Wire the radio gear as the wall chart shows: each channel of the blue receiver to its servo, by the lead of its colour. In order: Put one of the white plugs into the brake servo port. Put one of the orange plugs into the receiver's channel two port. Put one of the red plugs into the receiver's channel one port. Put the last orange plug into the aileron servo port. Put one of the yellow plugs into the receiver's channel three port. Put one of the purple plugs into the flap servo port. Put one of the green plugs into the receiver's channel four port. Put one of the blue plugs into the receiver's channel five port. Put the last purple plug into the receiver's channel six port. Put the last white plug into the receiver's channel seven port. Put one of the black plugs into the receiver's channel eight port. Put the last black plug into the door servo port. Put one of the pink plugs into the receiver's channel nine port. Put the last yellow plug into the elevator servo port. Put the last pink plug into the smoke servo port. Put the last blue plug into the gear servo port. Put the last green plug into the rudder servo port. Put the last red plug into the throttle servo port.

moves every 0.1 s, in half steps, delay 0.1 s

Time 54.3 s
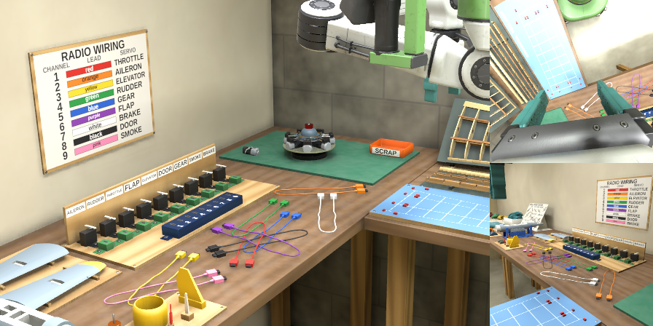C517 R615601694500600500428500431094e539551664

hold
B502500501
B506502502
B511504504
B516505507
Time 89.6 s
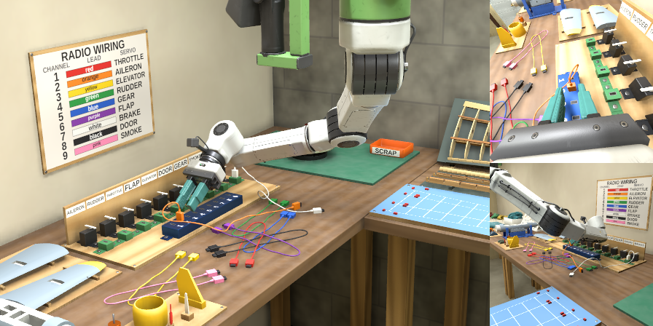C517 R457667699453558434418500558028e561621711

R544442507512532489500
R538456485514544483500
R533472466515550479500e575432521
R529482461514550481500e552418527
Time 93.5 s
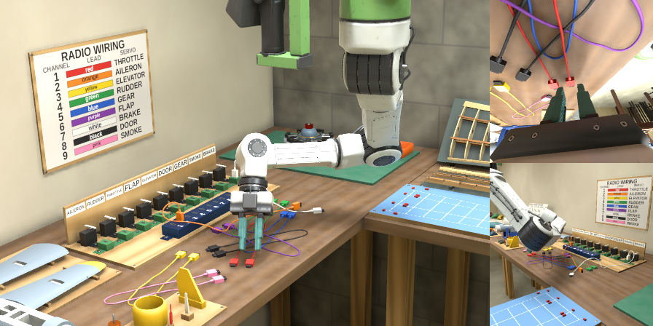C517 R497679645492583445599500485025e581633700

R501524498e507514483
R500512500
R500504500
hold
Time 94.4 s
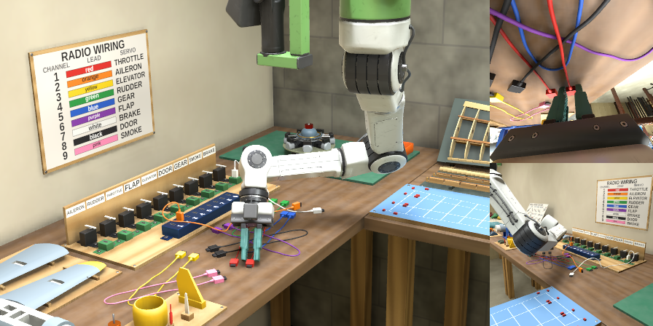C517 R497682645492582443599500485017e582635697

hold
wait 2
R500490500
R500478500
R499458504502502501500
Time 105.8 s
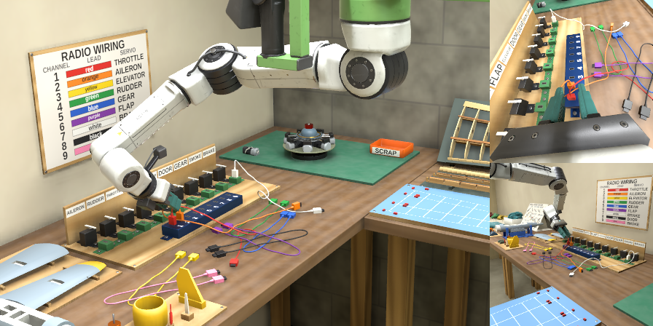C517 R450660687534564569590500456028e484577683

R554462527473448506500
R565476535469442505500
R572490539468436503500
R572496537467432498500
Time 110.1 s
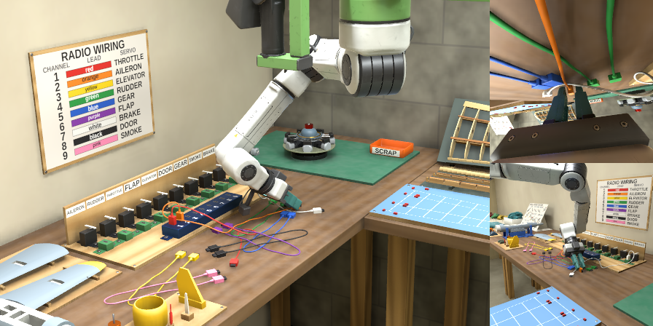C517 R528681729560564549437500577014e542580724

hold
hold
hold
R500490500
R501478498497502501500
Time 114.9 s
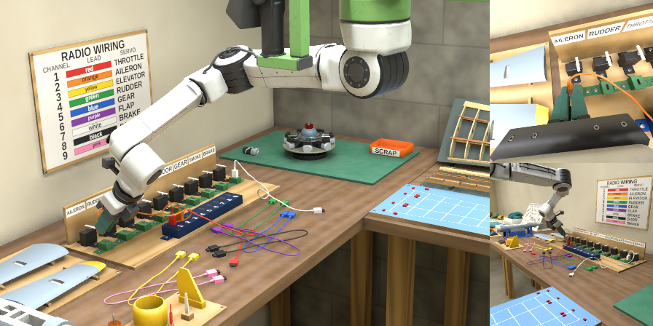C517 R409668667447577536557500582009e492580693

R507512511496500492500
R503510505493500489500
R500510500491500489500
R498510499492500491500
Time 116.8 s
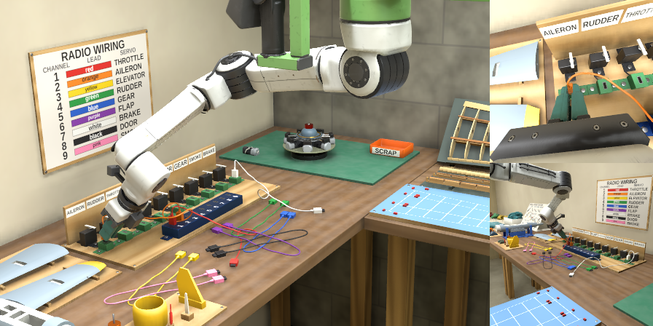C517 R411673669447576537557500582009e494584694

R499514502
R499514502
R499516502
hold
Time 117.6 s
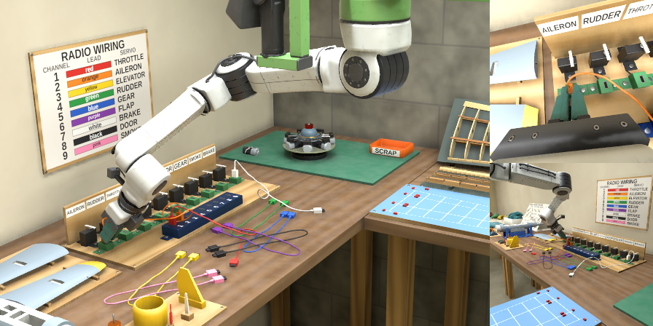C517 R411675669447576537557500582009e494584694

hold
hold
R500496500500500500510
R500496500500500500507
hold
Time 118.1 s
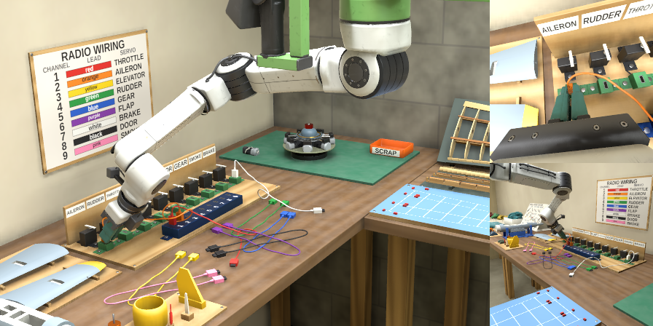C517 R411674669447577536557500583009e494584694

hold
R502500501
hold
hold
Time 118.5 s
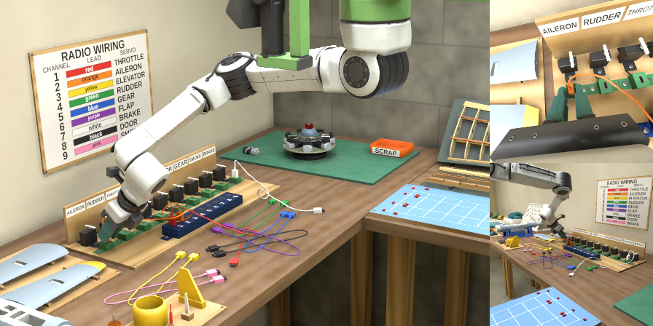C517 R410674669447577536557500582016e494584694

hold
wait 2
R508488494
R518474489
R529454482500498500500e505462512
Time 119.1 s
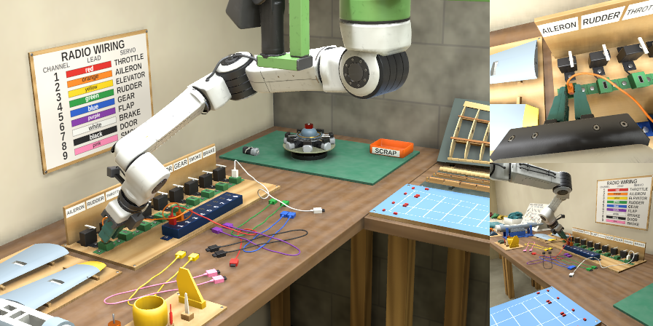C517 R411673668447577536557500582016e494584695

R539440474499492497500
R546434474495482490500
R549436476491470482512
R548450479489456476500
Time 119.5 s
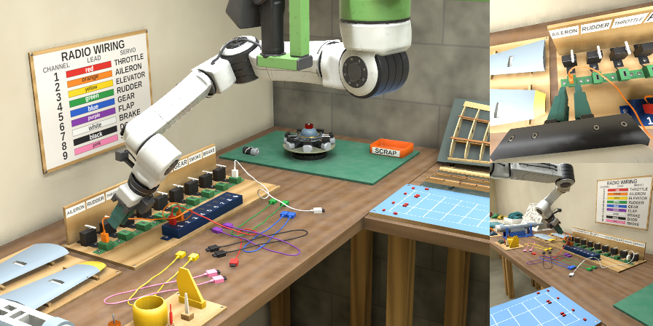C517 R419662664447579531551500586016e497573699

R546468485489446469500
R543484488492440464500
R541492490495436463500
R538500491497436461500
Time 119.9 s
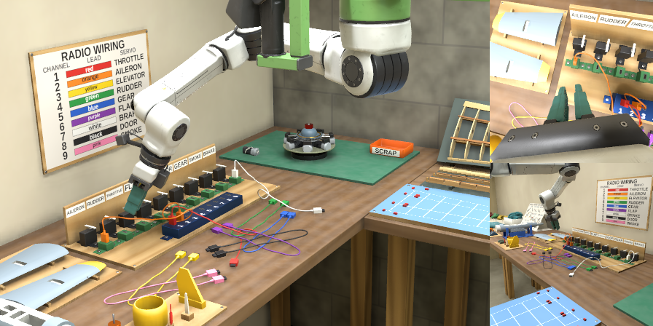C517 R430654660459591508515498599021e506562707

R536504490502436461500
R537508488507434463500
R539510489511436464500
R538512491517436465500
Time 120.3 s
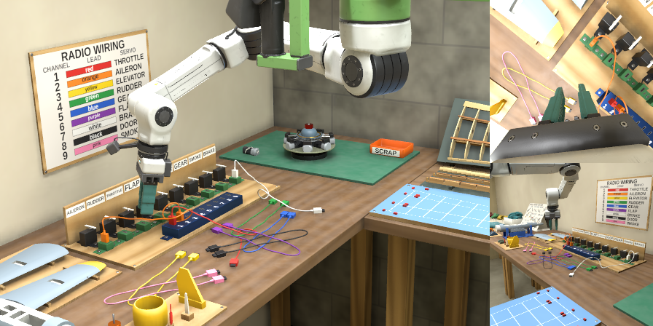C517 R438654658486599496467499594028e506563707

R536516490520436469500
R536524490523438472500
R536532492527440475500
R532534491525448480500
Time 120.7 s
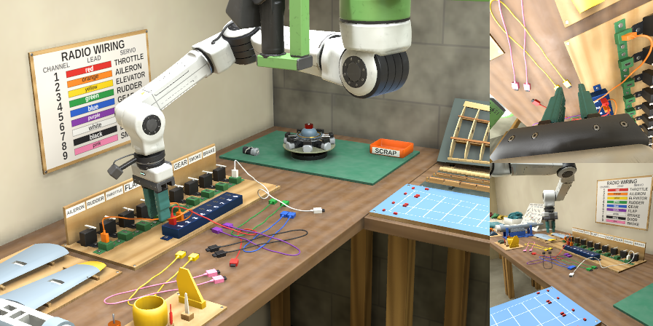C517 R447659656511599513423500564028e494564696

R530534492521458486500
R523528494515472492500
R514520496509484497500
R506512500
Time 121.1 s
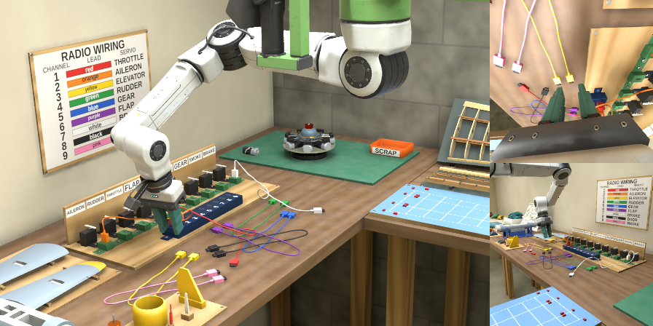C517 R452666654514595529409500542028e489565690

R503504499
R502500501500500500500
hold
R500498500
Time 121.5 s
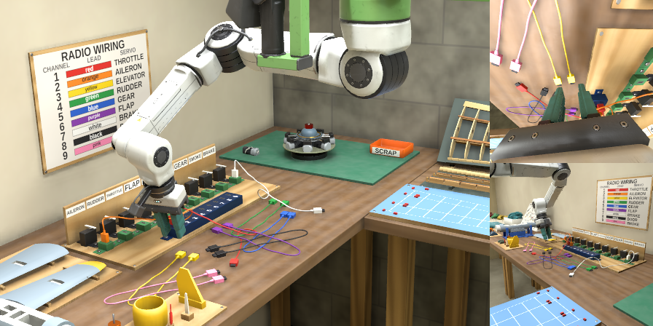C517 R453667654513594531408500539028e488566689

hold
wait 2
R502512507509498497497
R504528514519498491500
R507546517528496490500
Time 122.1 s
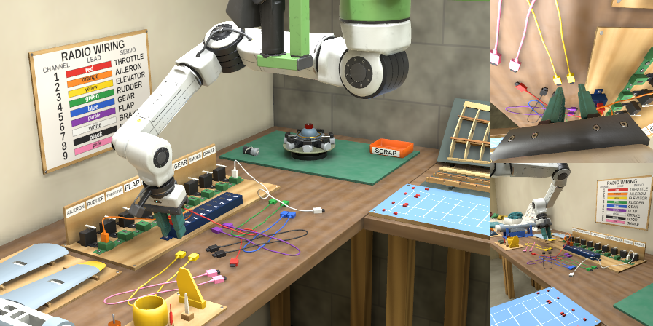C517 R453668655514593534408500539028e487566688

R509554518531496489500e470556449
R505548512524496491500e483562466
R502538507512498495500e493548481
R501524503504498499500
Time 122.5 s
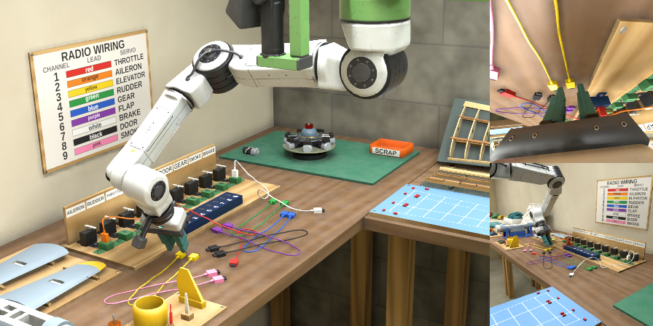C517 R455679658520583552407500536025e482577678

R502512501
R500504500
hold
hold
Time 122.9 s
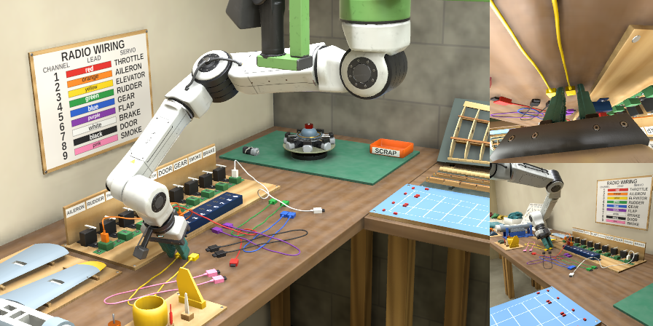C517 R455682659520582553407500536025e481580677

R501498498500500500475
hold
hold
hold
hold
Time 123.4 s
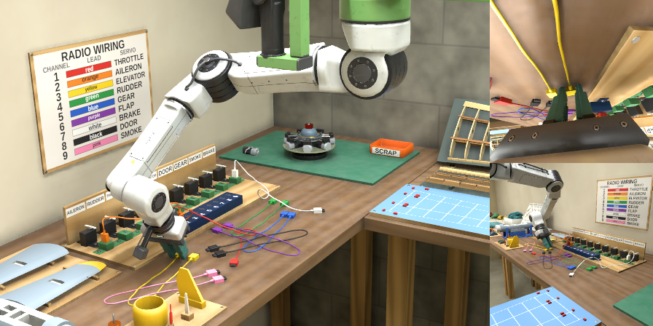C517 R455682658520582553407500536017e481580677

hold
hold
R500500500
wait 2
R500490500
R500476500
R504456501497502501500
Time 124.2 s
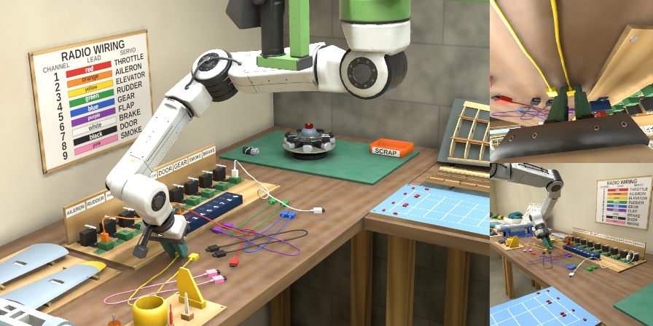C517 R455681658520582553407500536017e481580677

R508436500496502501500
R514412502491504503500
R520394504486506506500
R529388507476508509500
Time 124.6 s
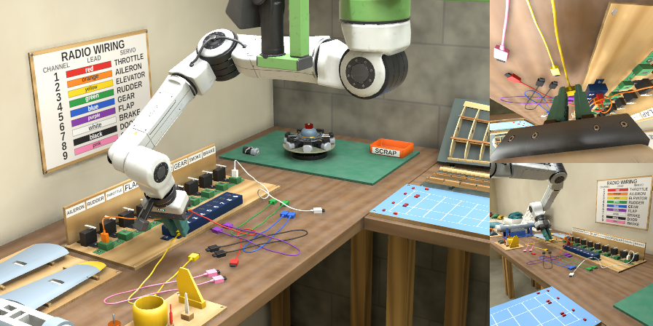C517 R457665659519585548407500538017e484569683

R540390506467512513500
R550400509457514518500
R554418515451516524500
R547444529445516529500
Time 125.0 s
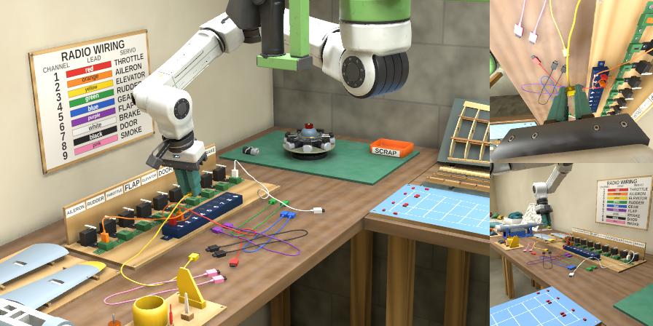C517 R467641661509598518412499547017e511549708

R534470544442514530500
R513496565442510532500
R492516581446508533500
R474532599450508533500
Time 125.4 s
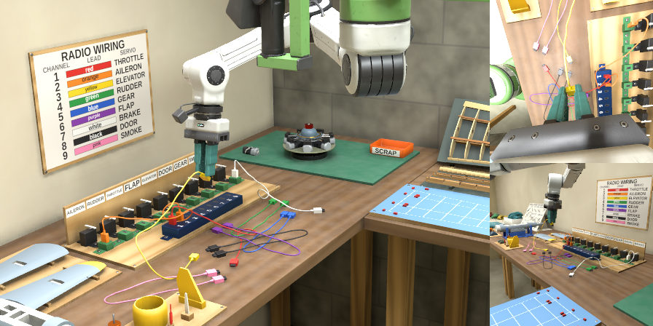C517 R471638672489598481415500553017e541557723

R461544607455506532500
R451546604460504529500
R444542594463502526500
R442544578468500522500
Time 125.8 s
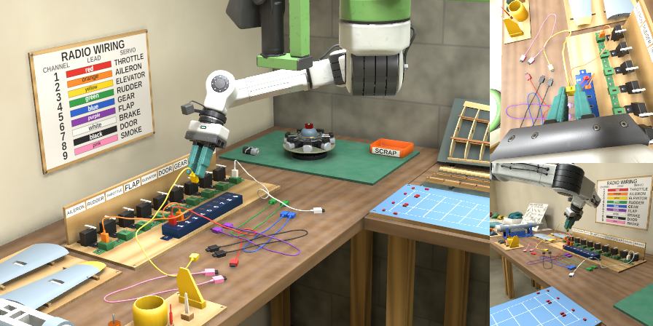C517 R462646694467581451417500556017e564586725

R444548560475500520500
R452554540478502516500
R468558523481502513500
R486558506486500510500
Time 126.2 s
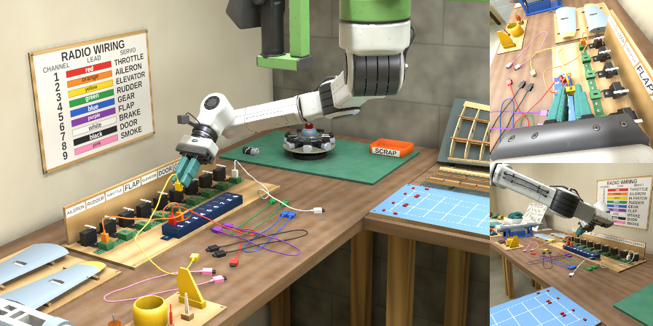C517 R452657706457564437418500557017e557606719

R504550493489500507500
R515532486492500504500
R521514486497500503500
R521500486
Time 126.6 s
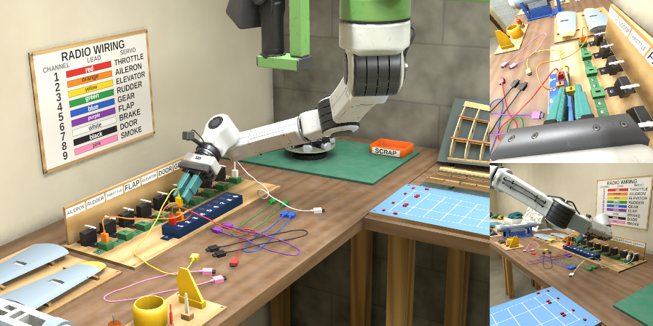C517 R453666705453557433418500557017e555616715

R519492487
R512490489
R508492494
hold
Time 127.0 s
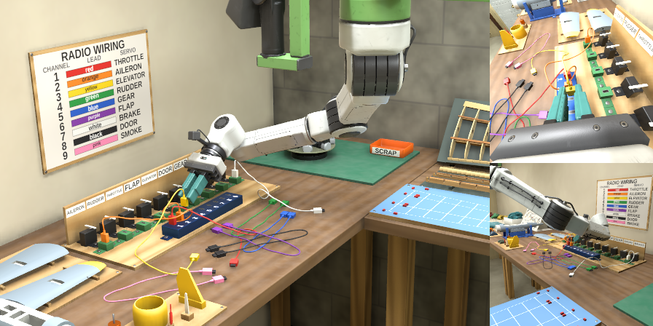C517 R456665702453557433418499557017e560616714

hold
hold
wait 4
R503510499503500505500
R506520495507500511500
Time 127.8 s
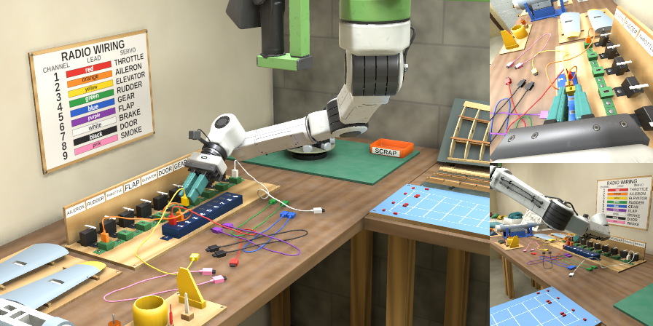C517 R457665702453557433418499557017e561616714

R506524495509500513500
R503520497507500511500
R503516497505500506500
R503508497
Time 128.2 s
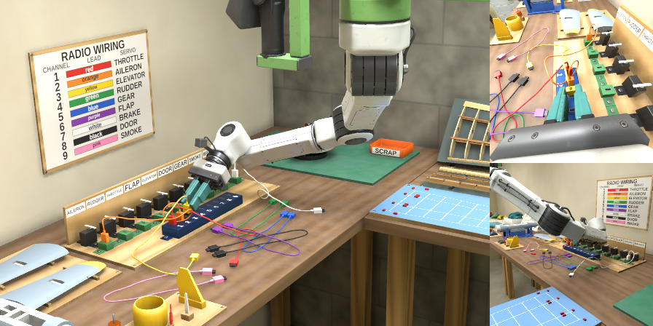C517 R458670702448557436418489556017e565621712

R503504497499500497500
R503504499496500492500
R500506500491500487500
R497508501490500484500
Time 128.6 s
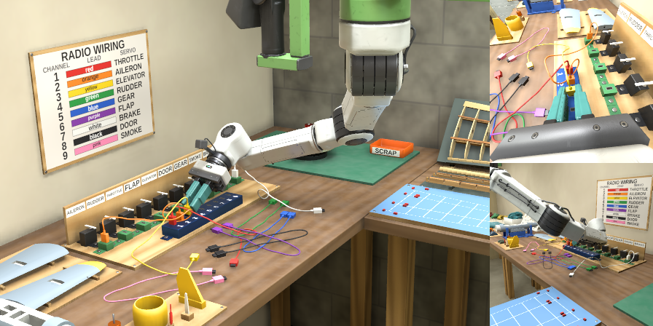C517 R458670701449556435418492557017e564621712

R497512501493498487500
R500518500
R500522500
R500524500
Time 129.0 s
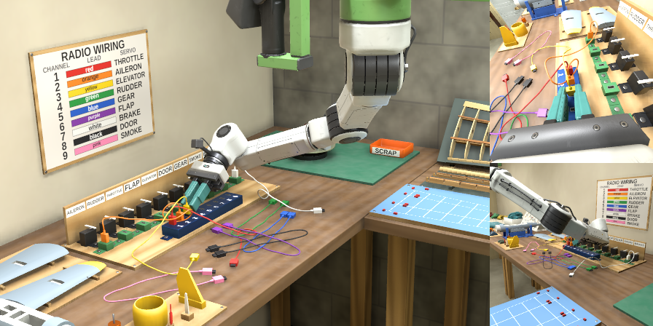C517 R458670702453555431417500556017e560620712

R499524497
R499522497
R499522497506502495500
hold
hold
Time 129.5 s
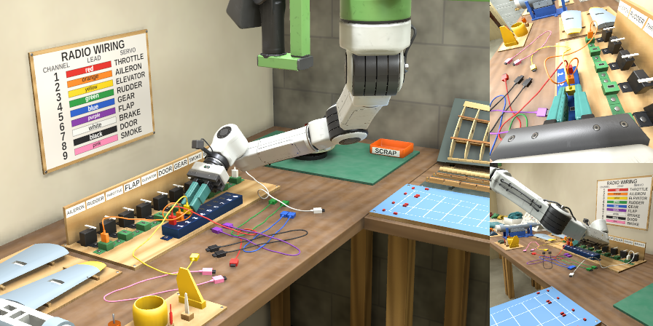C517 R458670702453555431417500556017e560620712

R499516497
R499510497
R499500497
R498488499
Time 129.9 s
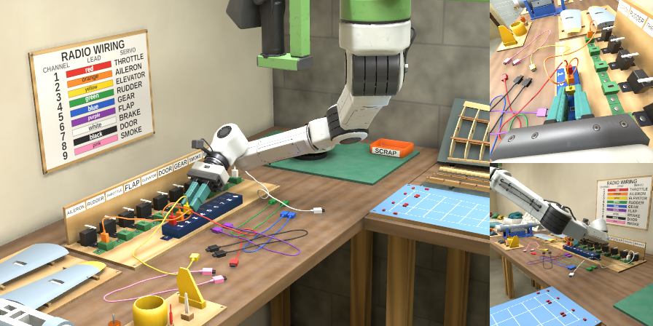C517 R458670702453556432418500557017e561620712

R496478501
R495472503
R497478503
R497484501
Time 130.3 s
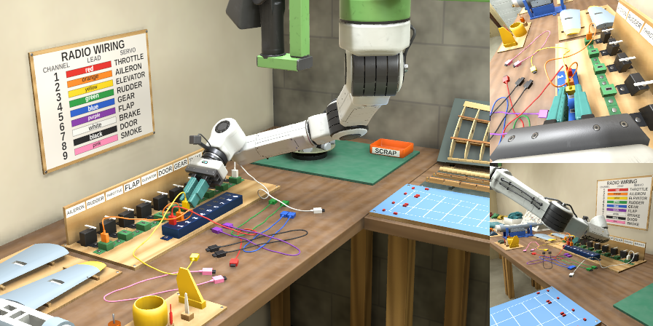C517 R457667702454557432418500557017e561618714

hold
hold
hold
hold
hold
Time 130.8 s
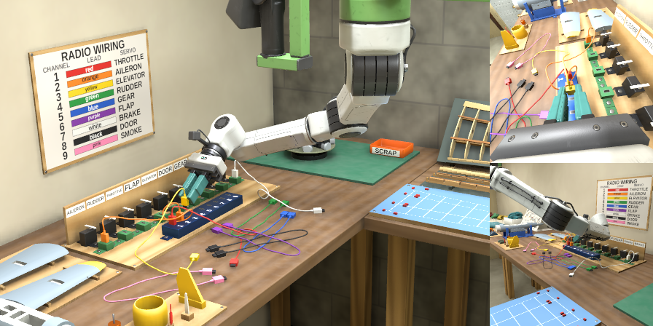C517 R456665702453557432418500557017e561617714

R504510499505500506500
R507520498512500510500
R506524495512500510500
R503522497510500509500
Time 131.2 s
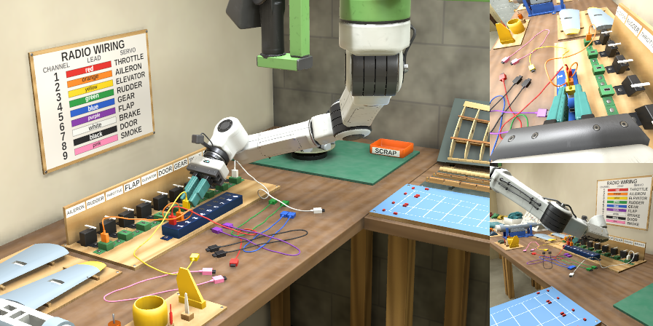C517 R457668702451558435418493557017e563618713

R503516497
R505508497
R505504497499500497500
R503504499496500492500
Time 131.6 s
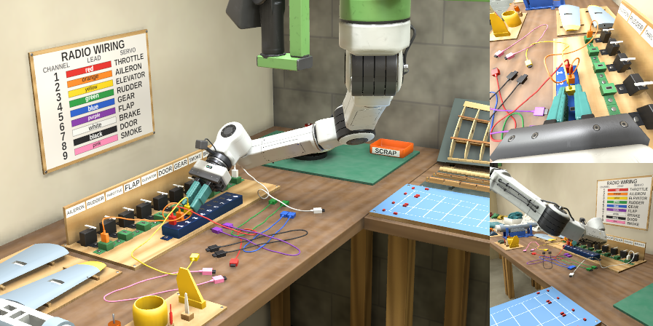C517 R458671701449559437418489556017e565621712

R500506500493500487500
R497506503490500484500
R497506501
R497506501499500496500
